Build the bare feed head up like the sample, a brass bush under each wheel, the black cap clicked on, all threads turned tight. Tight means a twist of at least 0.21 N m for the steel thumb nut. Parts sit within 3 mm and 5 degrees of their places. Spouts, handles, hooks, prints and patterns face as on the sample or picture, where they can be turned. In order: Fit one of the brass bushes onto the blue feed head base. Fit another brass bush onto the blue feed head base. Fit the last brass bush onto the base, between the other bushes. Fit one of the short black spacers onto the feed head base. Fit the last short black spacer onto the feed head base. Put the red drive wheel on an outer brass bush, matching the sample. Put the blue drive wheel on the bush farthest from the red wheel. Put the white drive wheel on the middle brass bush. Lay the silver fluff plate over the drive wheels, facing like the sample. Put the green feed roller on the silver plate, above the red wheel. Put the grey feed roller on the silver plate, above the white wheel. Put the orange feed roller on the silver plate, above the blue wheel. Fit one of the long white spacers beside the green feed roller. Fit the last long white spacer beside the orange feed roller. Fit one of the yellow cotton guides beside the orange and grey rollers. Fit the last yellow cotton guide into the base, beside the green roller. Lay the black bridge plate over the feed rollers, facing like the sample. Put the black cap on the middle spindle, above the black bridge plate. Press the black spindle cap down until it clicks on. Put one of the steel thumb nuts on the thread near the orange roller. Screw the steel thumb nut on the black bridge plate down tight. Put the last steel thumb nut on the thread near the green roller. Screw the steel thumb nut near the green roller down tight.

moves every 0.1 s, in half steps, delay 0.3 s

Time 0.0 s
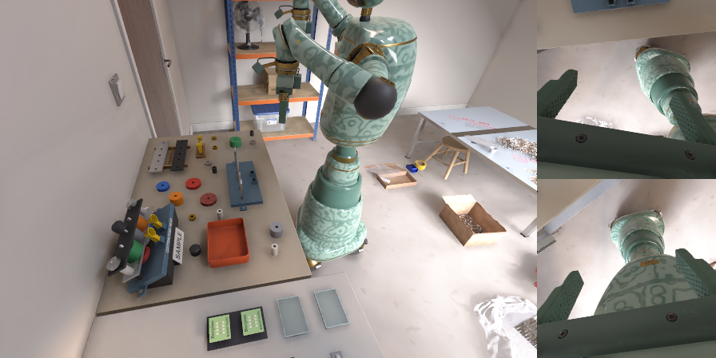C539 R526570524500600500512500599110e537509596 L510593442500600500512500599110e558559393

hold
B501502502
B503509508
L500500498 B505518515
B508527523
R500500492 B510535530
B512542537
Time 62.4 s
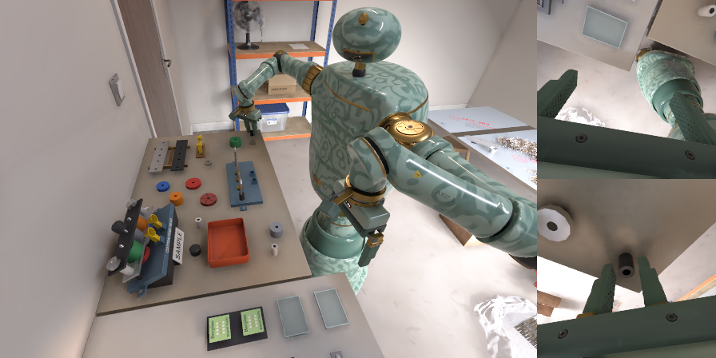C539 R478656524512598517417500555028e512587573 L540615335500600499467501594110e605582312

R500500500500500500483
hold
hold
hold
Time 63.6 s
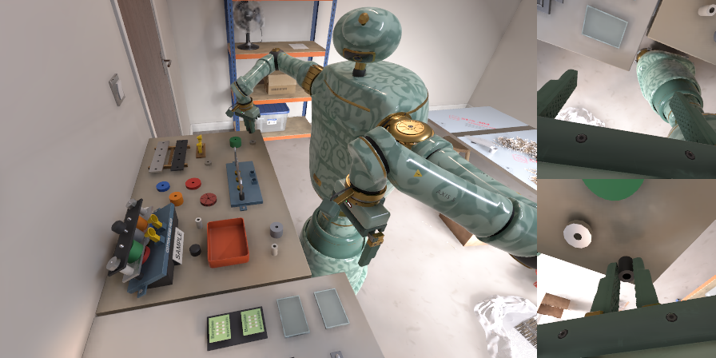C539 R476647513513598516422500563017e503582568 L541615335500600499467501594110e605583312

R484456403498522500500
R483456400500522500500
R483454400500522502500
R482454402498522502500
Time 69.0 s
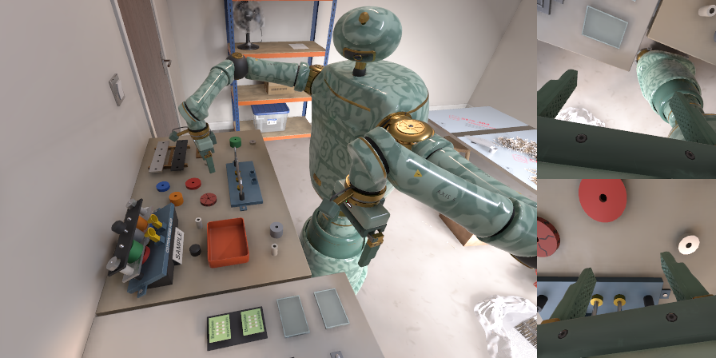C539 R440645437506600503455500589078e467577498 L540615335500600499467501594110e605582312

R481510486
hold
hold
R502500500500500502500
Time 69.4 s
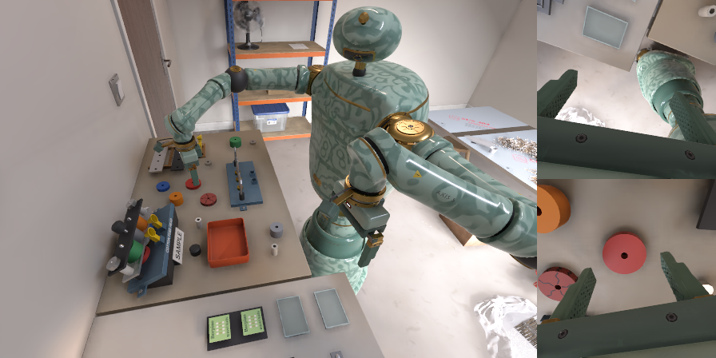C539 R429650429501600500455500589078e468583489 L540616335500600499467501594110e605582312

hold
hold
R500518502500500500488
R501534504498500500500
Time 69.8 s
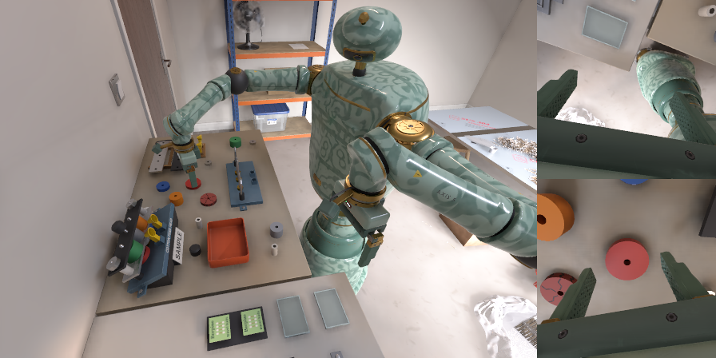C539 R429650429500600500455500589078e468583489 L540616335500600499467501594110e605582312

R502534502
R500520502
R502510500
R502502500
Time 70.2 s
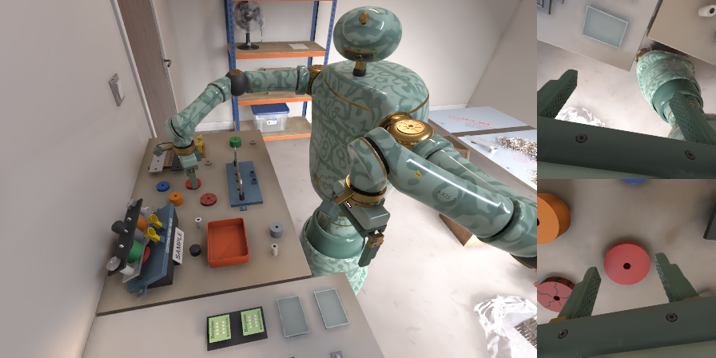C539 R429655429500600499455501590066e467586489 L540616335500600499467501594110e605582312

hold
R500498500500500500483
hold
hold
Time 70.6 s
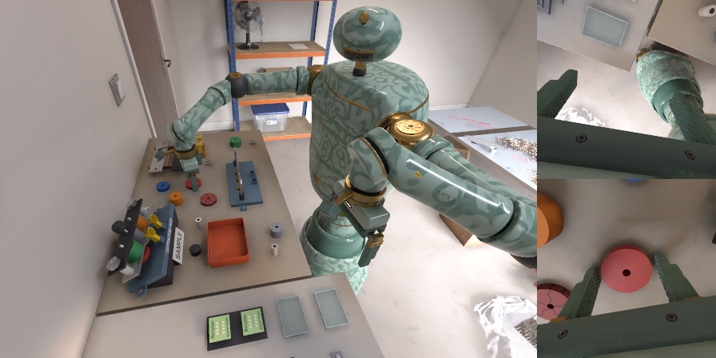C539 R429657429500600499455501589066e467587489 L540615335500600499467501594110e605582312

hold
R502496500500498500492
R508480500500494500500
R519462498500490500500
R542446493500484500500e498456518
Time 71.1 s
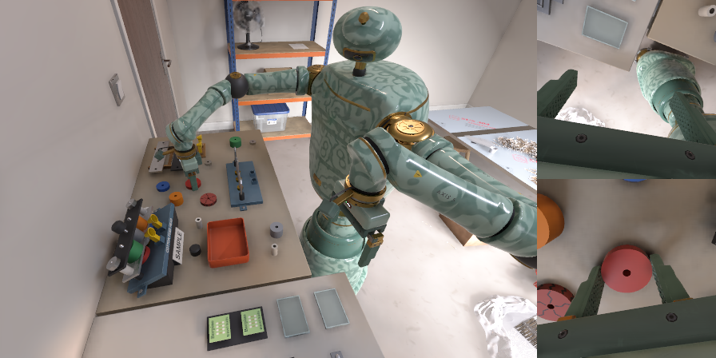C539 R429657429500600499455501589055e467587489 L540616335500600499467501594110e605582312

R564438489500476500500
R575436485500472500500
R579438484500472498500
R581440485500472498500
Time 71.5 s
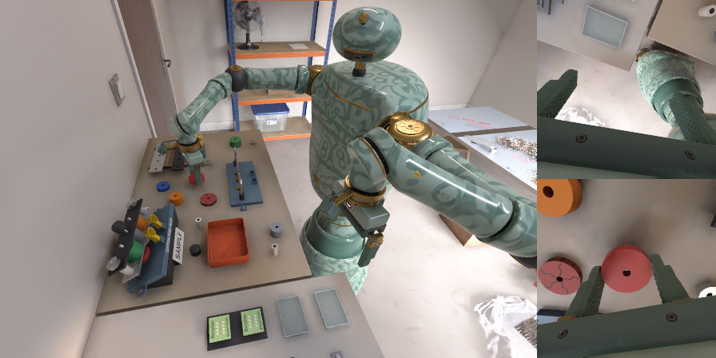C539 R437647428499600499444500583055e467579493 L540616335500600499467501594110e605582312

R581440485500472498500
R581442485500472498500
R581446485500472498500
R579466484500476498500
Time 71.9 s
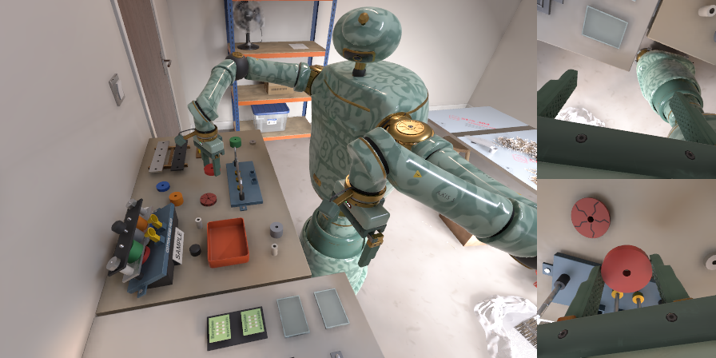C539 R454634425499600499428500570055e468569496 L540616335500600499467501594110e605582312

R573488485500482498500
R549514490500490500500
R523528497
R508526500
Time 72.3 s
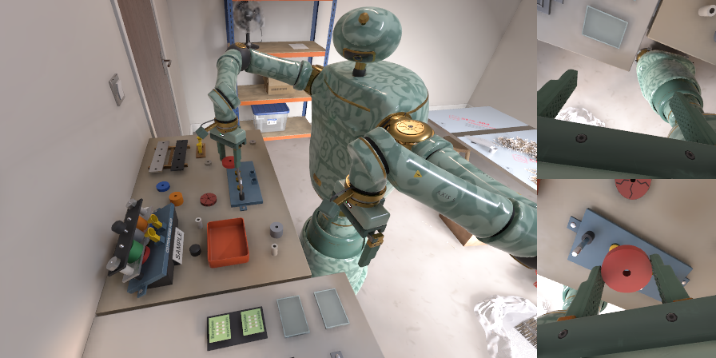C539 R471627422500600499417500556055e470563494 L540616335500600499467501594110e605582312

R502514500
R500506500
hold
hold
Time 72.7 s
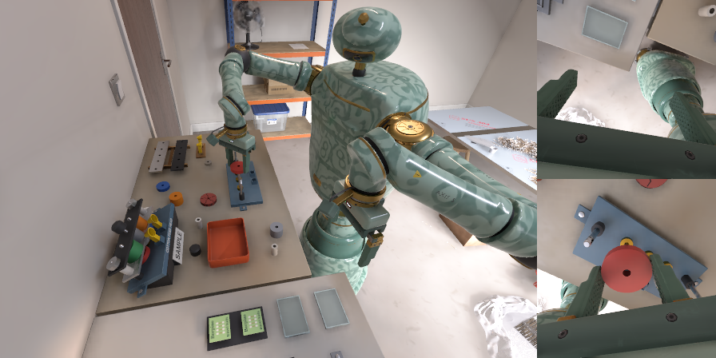C539 R474632421500600499417500555055e469566493 L540616335500600499467501594110e605582312

hold
R502508502
R502518502
R502520502
R502522500
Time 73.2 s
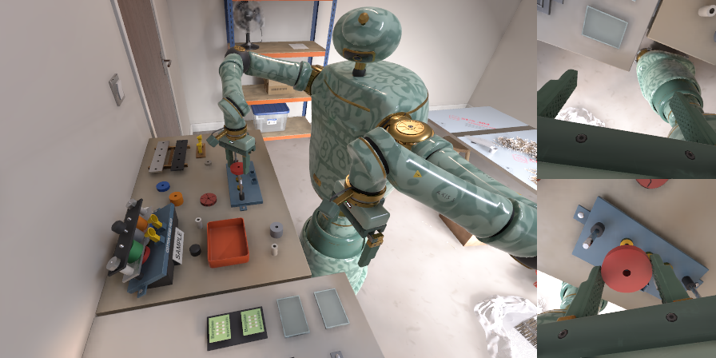C539 R474633421500600499417500555055e469566493 L540615335500600499467501594110e605582312

R502534500
R502550500
R502558502
R502558502
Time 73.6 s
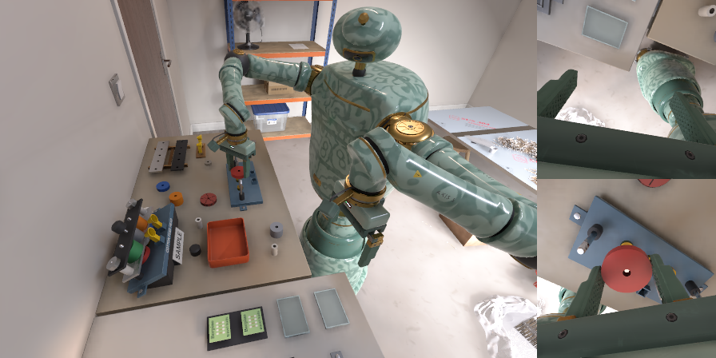C539 R474639421500600499417500555055e469570493 L540615335500600499467501594110e605582312

R502544500
R502526500
R502510500
hold
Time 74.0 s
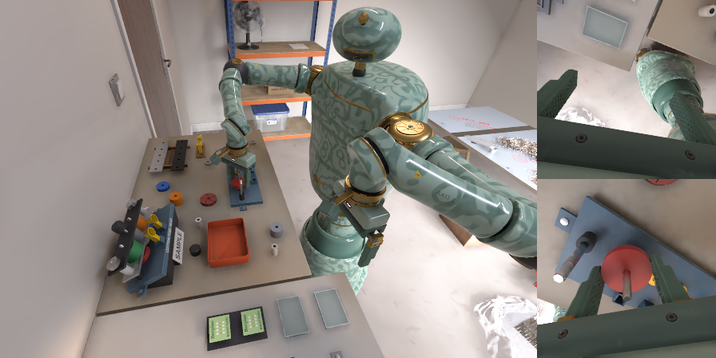C539 R474650421500600499417500555055e467578492 L540616335500600499467501594110e605582312

hold
R502504500500500500510
hold
hold
hold
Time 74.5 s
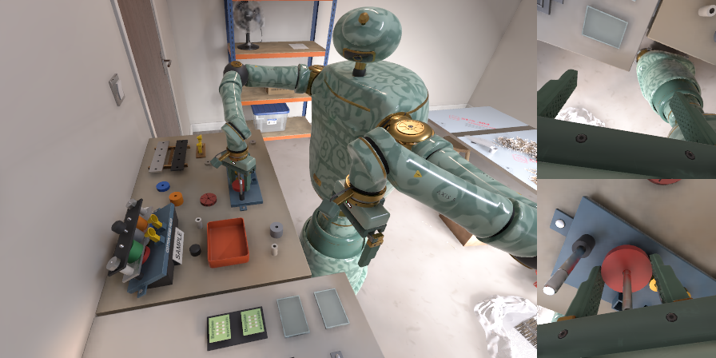C539 R474651421500600499417500555055e467578491 L540616335500600499467501594110e605582312

R500494502
R500480502
R500466500
R500452500
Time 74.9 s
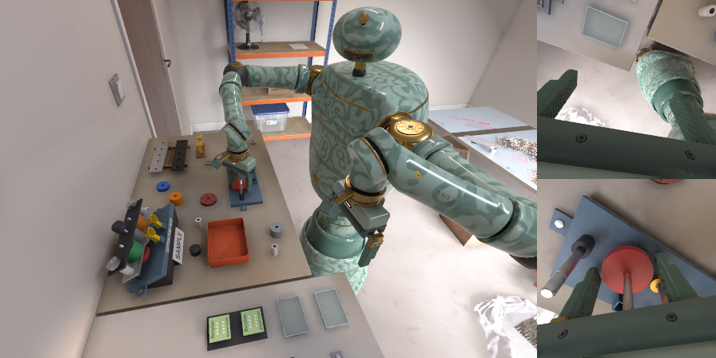C539 R474652421500600499417500555065e467578491 L540616335500600499467501594110e605582312

R500446500
R500442500
R500440500
R500434500
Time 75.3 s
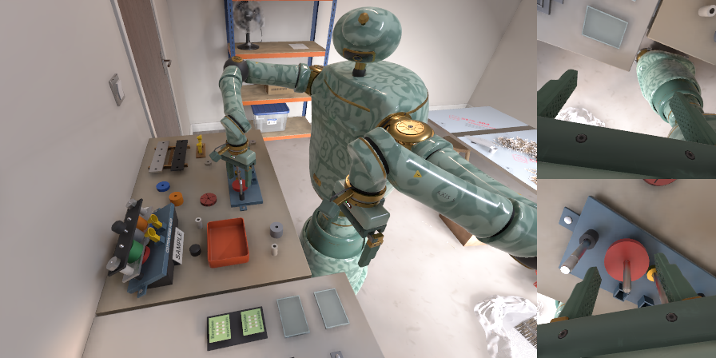C539 R474643421500600499417500555065e468572492 L540615335500600499467501594110e605582312

R500428500
R500438500
R500458502
R500480502
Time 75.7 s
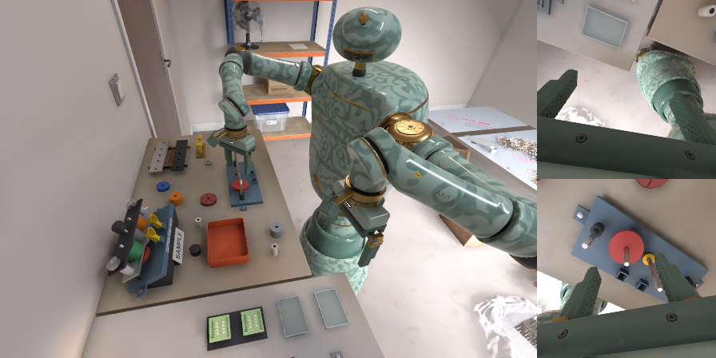C539 R474629421500600499417500555065e470564493 L540616335500600499467501594110e605582312

hold
hold
hold
hold
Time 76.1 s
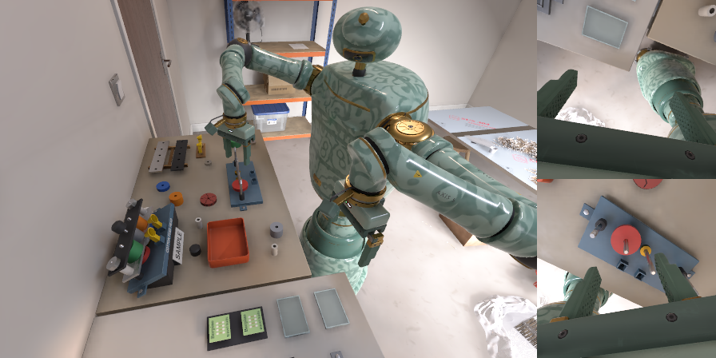C539 R474623421500600499416500555065e471560494 L540616335500600499467501594110e605582312

B500500501
B500500508
B500499521
R502498498 B499498537
B499498550
B499498561
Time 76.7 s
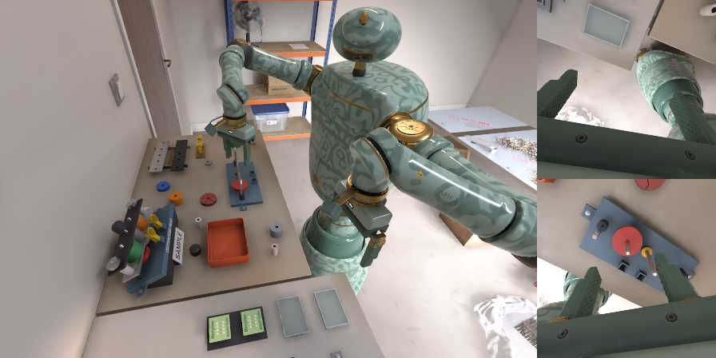C539 R474623419500600499415500553065e470560491 L543615334500600499464501593110e609582313

B499498568
B498498572
B498497573
B498497570
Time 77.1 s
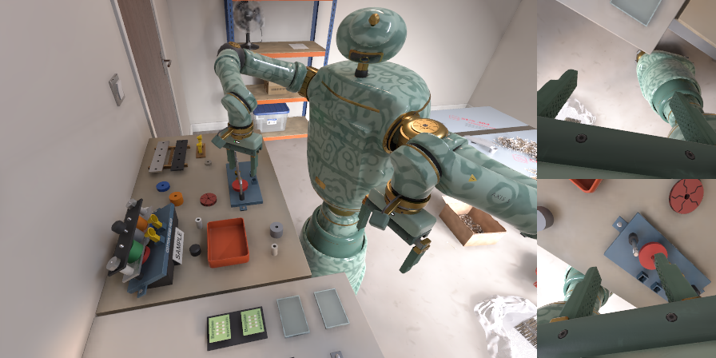C539 R482623401500600499407500537065e465560472 L564616330500600500449501586110e632582321

B499498562
B499498552
B499498539
B500499525
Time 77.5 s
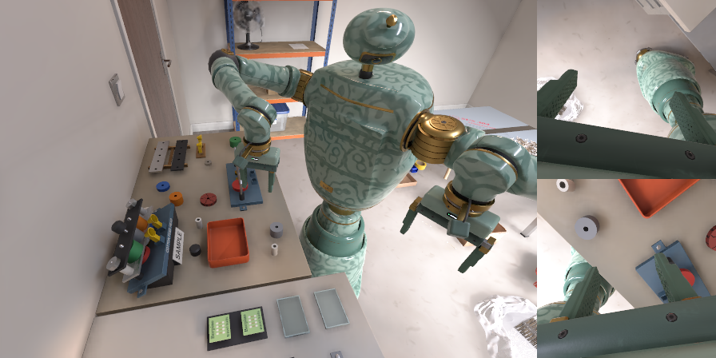C539 R494623384500600499402500517065e463560449 L590615331500600500432501573110e658582335

hold
hold
hold
hold
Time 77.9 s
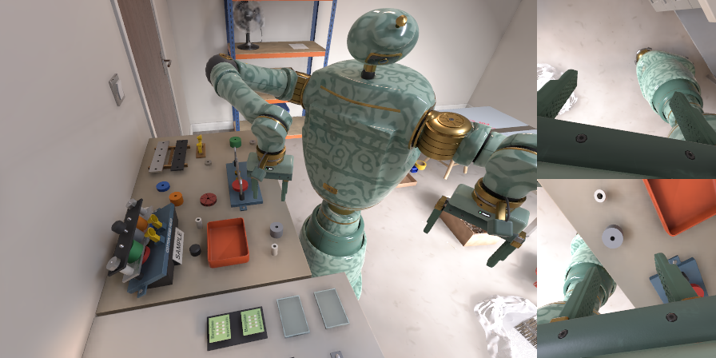C539 R500623377500600499400500509065e463560440 L599615333500600500426501567110e667582342

hold
hold
R498500502
R481504512500502500500
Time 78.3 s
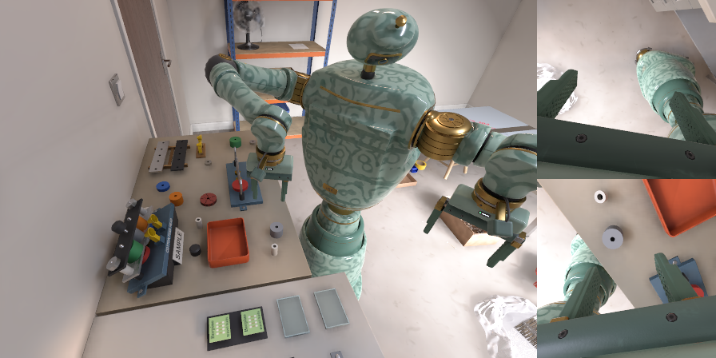C539 R500623377500600499400500509065e463560440 L599615332500600500426501568110e667582342

R460510522500506500500
R436518533500510500500
R417524544500512500500
R410524548500512500500
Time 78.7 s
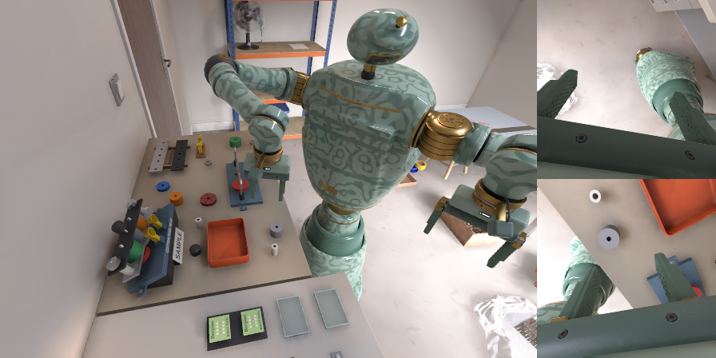C539 R495624379500600499401500511065e461561443 L599616332500600500426501568110e667582342

R410524548502514500500
R412526549502514500500
R412526547500514500503
R410526548500512500500
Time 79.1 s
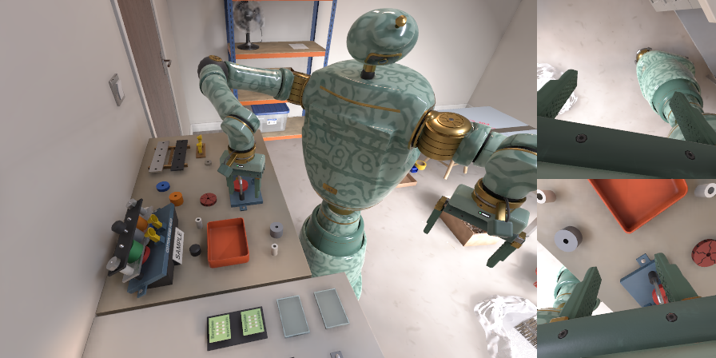C539 R477629389500600499402500521065e453566457 L599615332500600500426501568110e667582342

R410524548502512502500
R410524546502514502500
R410524546502514500500
R410524548500514500500
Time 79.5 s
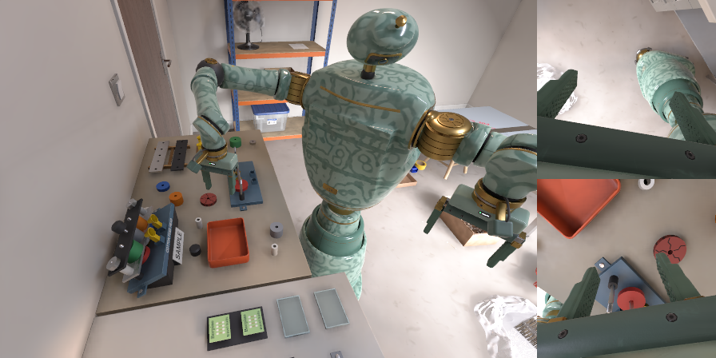C539 R457635398500600499405500530068e448571470 L599615332500600500426501568110e667582342

R410526548500512502500
R410524548502512502500
R410524546502514500500
R410524546500514500500
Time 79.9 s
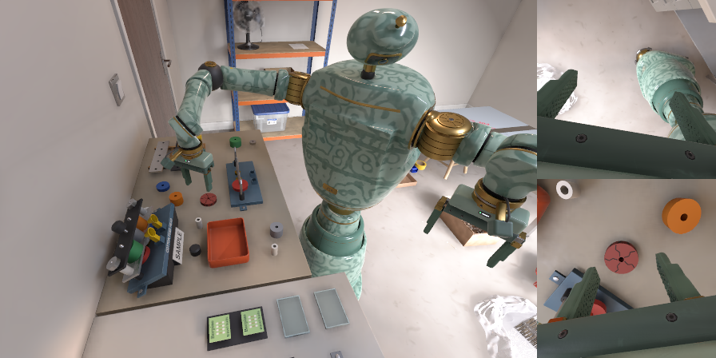C539 R438640408500600499408501539068e447577480 L599615332500600500426501568110e667582342

R410526546500512502500
R412524547500512502500
R417522544500512502500
R434518533502510502500
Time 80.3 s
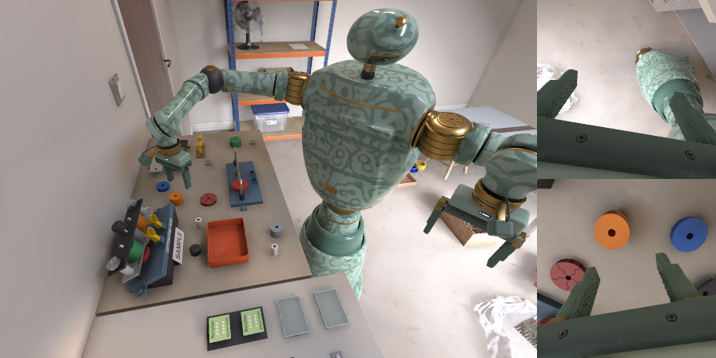C539 R418646418501600500412501548068e447581484 L599615332500600500426501568110e667582342

R454512523502508502500
R478504510
R493500503
hold
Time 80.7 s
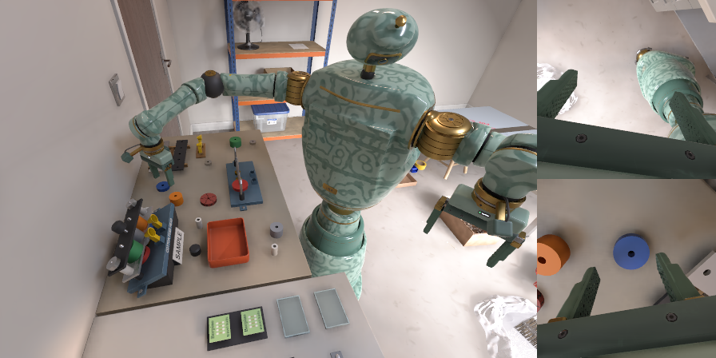C539 R403650426500600500416500555068e446585483 L599615332501600500426501568110e667582342

hold
R501510494500500500491
R502520490500500500488
R504526491
R503524495
